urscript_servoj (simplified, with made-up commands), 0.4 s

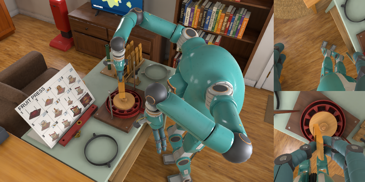R joints 112 52 -80 99 -72 91 -16, 445 -94 270, -1 -4 -100, -5 -100 4, 6, tips 0 -11 144, 12 11 146, -12 11 146. L joints 100 98 -59 112 -64 107 -28, 359 358 368, 1 -1 -100, 34 -94 1, 126, tips 0 75 145, 12 -74 147, -12 -74 147. Torso joints 472. Base. Camera 490 851 1129, -10 -69 -71, -99 14 0
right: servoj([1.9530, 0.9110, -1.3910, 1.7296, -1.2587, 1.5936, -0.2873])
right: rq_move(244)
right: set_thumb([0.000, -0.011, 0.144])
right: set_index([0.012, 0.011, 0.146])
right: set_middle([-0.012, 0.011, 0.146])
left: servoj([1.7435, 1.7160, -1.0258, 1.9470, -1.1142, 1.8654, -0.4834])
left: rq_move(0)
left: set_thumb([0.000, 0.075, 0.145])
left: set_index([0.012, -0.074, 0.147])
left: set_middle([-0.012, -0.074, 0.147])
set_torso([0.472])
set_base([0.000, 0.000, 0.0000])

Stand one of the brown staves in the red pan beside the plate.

right: servoj([1.9275, 0.7519, -1.4446, 1.6306, -1.2984, 1.5241, 0.0158])
right: rq_move(255)
right: set_thumb([0.000, 0.014, 0.129])
right: set_index([0.012, -0.010, 0.136])
right: set_middle([-0.012, -0.009, 0.136])
left: servoj([1.7431, 1.7161, -1.0260, 1.9480, -1.1136, 1.8642, -0.4825])
